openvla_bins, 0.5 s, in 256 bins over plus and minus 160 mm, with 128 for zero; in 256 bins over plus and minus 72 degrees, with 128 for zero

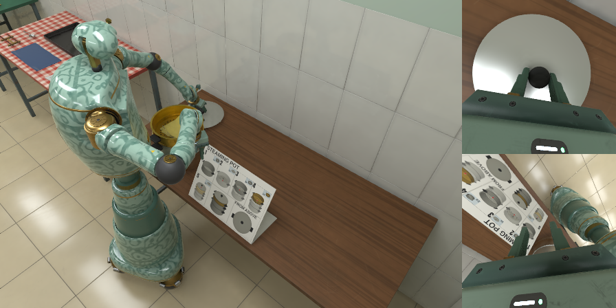R -147 16 1484, 1 69 72, -93 27 -24, 42. L -181 -279 2232, 28 34 90, 83 38 -40, 39. Base. Camera 1462, -1 -69 -72

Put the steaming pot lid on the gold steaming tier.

128 128 128 128 128 128 98 128 102 102 128 126 126 66 128 128 128
